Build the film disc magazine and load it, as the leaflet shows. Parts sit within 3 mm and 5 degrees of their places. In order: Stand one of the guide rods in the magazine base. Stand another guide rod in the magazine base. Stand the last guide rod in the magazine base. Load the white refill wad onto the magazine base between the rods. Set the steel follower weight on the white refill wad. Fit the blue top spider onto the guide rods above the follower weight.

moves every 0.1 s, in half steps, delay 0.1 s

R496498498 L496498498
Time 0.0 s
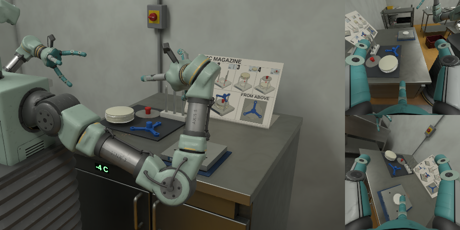C521 R501569516467525591594499535142t500418647i571541647m429541647e504618440 L395586620585529455469459414142t500582647i571459647m429459647e307611605

R496492498 L498492498
R496480498e500482500 L498482498e502482500
R498462498e500464500 L498464498e502464500
R498444500e500446500 L496444498e502446500
R496432498e504434500 L496432498e504436502
R496432498e504434500 L496430498e504436502
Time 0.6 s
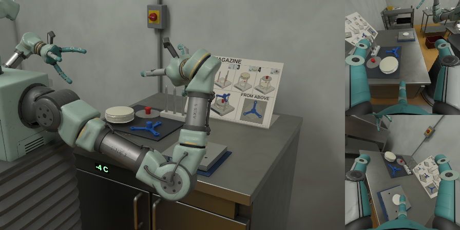C521 R501564516466525591594499535142t500418647i571541647m429541647e505614440 L395581620585529455469459414142t500582647i571459647m429459647e307607605

R496434498e504436500 L498434500e504438502
R498438500e502440502 L498440500e504442502
R498442500e500444502 L498444500e502444500
R496442500e500444502 L496442498e502444500
R496446498e498448500 L496446498e500446498
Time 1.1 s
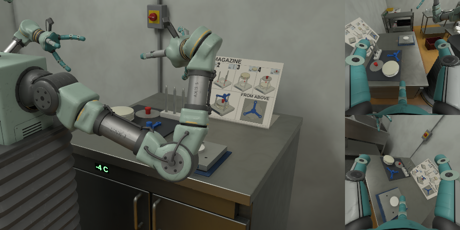C521 R501551516466525591594499535142t500418647i571541647m429541647e505601440 L395568620585529455469459414142t500582647i571459647m429459647e308594605

R496456498e496458500 L496458498e500456498
Le500472498
hold
hold
hold
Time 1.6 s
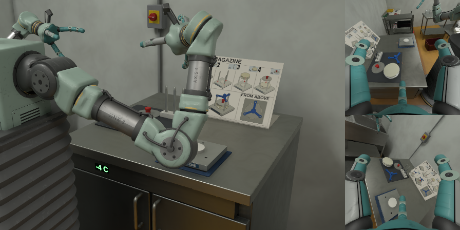C521 R501544516466525591594499535142t500418647i571541647m429541647e504593440 L395561620585529455469459414142t500582647i571459647m429459647e307586605

hold
hold
hold
B500500498
L496496498 B500498491
B501497482
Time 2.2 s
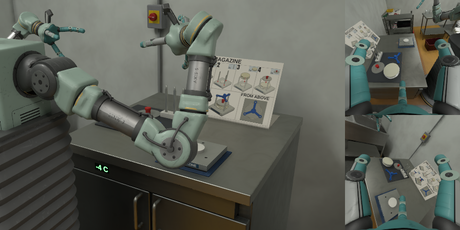C521 R501544516467525591594499535142t500418647i571541647m429541647e504593440 L395561620585529455469459414142t500582647i571459647m429459647e307586605

B502495472
B502494463
B502492454
B502490446
B503489438
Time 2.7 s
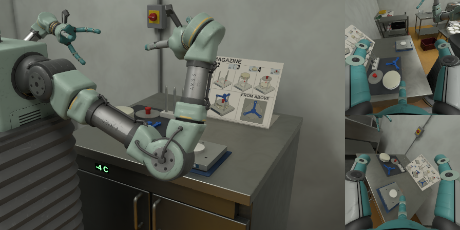C521 R506544499478525594597499523142t500418647i571541647m429541647e501593426 L415561616578529445458459419142t500582647i571459647m429459647e323586611

B503488432
B503487426
B503486422
B503485418
B504485415
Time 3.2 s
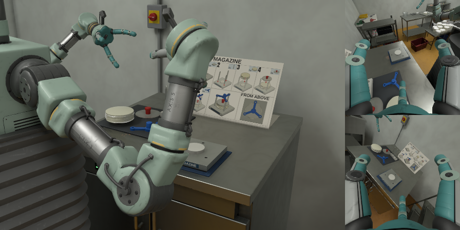C521 R512544463503525597600499497142t500418647i571541647m429541647e489593395 L452561599562529427439459432142t500582647i571459647m429459647e360586618

B504484413
B503485412
B503484413
B503485414
B504485417
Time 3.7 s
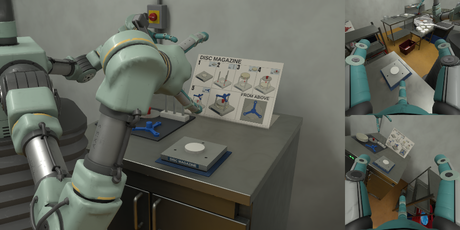C521 R505544420532525591594499467142t500418647i571541647m429541647e463593362 L490561567537529412421459454142t500582647i571459647m429459647e408586613

B503486420
B503487425
B503488430
B503489437
B503490444
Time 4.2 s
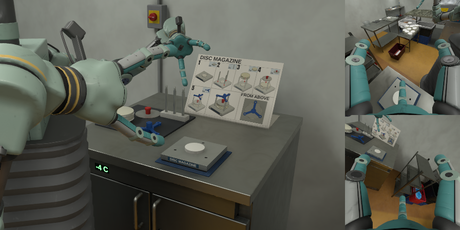C521 R489544385555525579582499443142t500418647i571541647m429541647e432593340 L514561531512529405412459476142t500582647i571459647m429459647e448586597

B502491452
B502493461
B501495470
B501497479
B500498488
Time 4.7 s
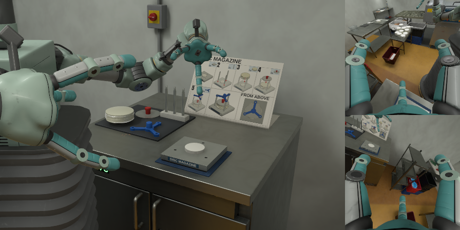C521 R477544369566525571574499432142t500418647i571541647m429541647e412593332 L522561510499529404410459489142t500582647i571459647m429459647e468586582

hold
hold
hold
hold
hold
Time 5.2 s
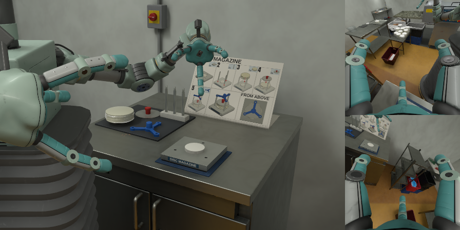C521 R475544367567525570572499431142t500418647i571541647m429541647e409593331 L523561507497529404409459491142t500582647i571459647m429459647e471586580

L496498506500496500500t500492500i493504500m507504500
L495500514502492502500t500488500i489506500m511506500
L493502528504484506500t500489500i490506500m510506500
L492502538506476508500t500491500i491505500m509505500
L492504550508468510500t500494500i490506500m510506500
L491506560509462512500t500495500i490506500m510506500
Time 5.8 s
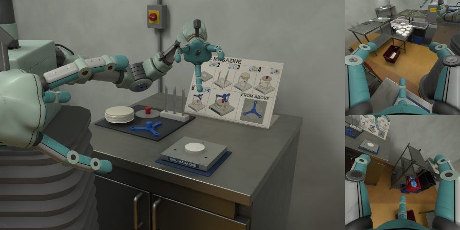C521 R475544367567525570572499431142t500418647i571541647m429541647e409593331 L522561510503531405411457483122t500569647i560466647m440466647e468587583

L489508568509458512500t500495500i491505500m509505500
L489508572509456514500t500493500i490506500m510506500
L489508572511456515500t500492500i490506500m510506500
L489508572511456515500t500492500i490506500m510506500
L488510574511456515500t500492500i496502500m504502500
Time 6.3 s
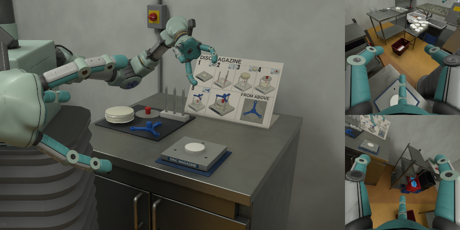C521 R475544367567525570572499431142t500418647i571541647m429541647e409593331 L521563523527539412425451456093t500559647i545474647m455474647e456587594

L490512576511456513500t500492500i496502500m504502500e442488541
L490512576511456515500t500492500
L490512578511456515500t500492500
L490512578509456514500t500495499i490506498m510506498
L488514580509456514500t500498500i499501500m501501500
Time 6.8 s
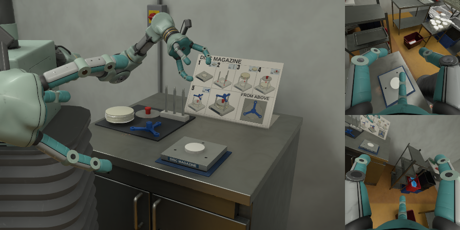C521 R475544367567525570572499431142t500418647i571541647m429541647e409593331 L521566537546548425445449433077t500549647i539477647m461477647e444583603

L488514580511456515500t500499500
L490514582511456513500t500499500
L490514582511456513500
L492516582511458513500i501499500m499499500
L490518584511458515500e463472516
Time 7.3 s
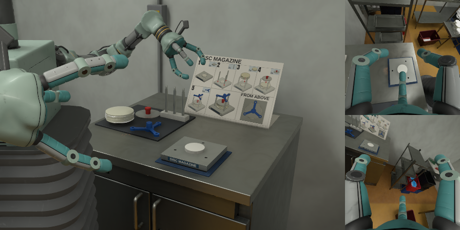C521 R475544367567525570572499431142t500418647i571541647m429541647e409593331 L519570556562559449477451416071t500544647i537479647m463479647e432577610

L492518584511456515500e469476513
L492520586511456515500
L492520586511456515500
L490522586509458514500
L490522588509456514500
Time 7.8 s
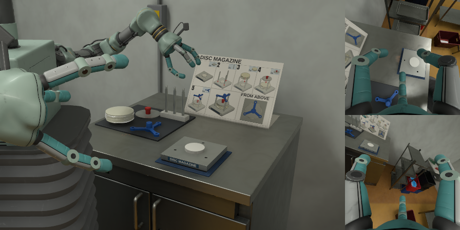C521 R475544367567525570572499431142t500418647i571541647m429541647e409593331 L518575574568569474509457410072t500544647i538478647m462478647e424572613

L492524588511456513500
L492526590511456515500
L492528590511458515500
L492528590511458515500
L492532590511458515500
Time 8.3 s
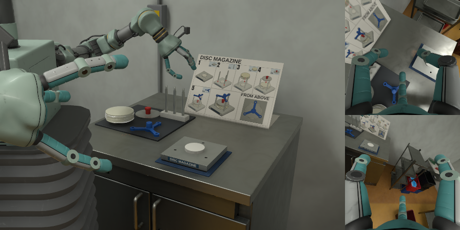C521 R475544367567525570572499431142t500418647i571541647m429541647e409593331 L517580591565576497537465414072t500544647i538478647m462478647e421568614

L494532590511458513500
L494536590511458513500
L494540590509458514500
L494542586505460518500
L494542582501464522500
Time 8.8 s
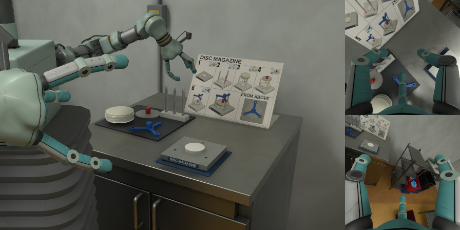C521 R475544367567525570572499431142t500418647i571541647m429541647e409593331 L516587610554581521564476427072t500544647i538478647m462478647e422568614

L497538568493472530500
L497534554482480535500
L498528542476488537500e571482479
L498524534472492537500e569464479
L499522530470496537500e571460473
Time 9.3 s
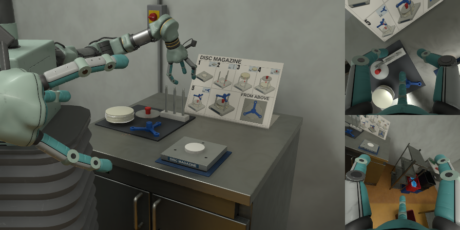C521 R475544367567525570572499431142t500418647i571541647m429541647e409593331 L515597626529592525583489445072t500544647i538478647m462478647e432568611

L499522526470498535500e578456470
L499522522472498531500e578462464
Re500498500 L499522520477498525500e572464461
L497520514481500517500e558474467
L496518510487500511500
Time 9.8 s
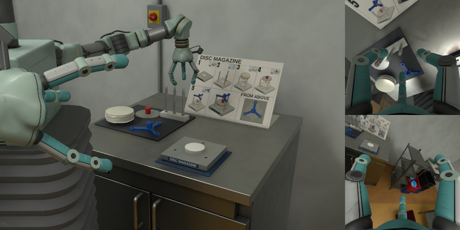C521 R475543367567525570572499431142t500418647i571541647m429541647e409593331 L515602631505600506585498448072t500544647i538478647m462478647e447560605

L496512506
L496508504
hold
L498500500
hold
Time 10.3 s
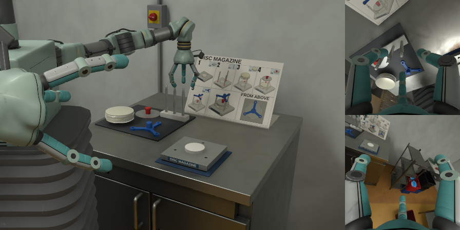C521 R475544367567525570572499431142t500418647i571541647m429541647e409593331 L514605632500600500585500448072t500544647i538478647m462478647e452558602

hold
hold
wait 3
L494496500
hold
L494496498
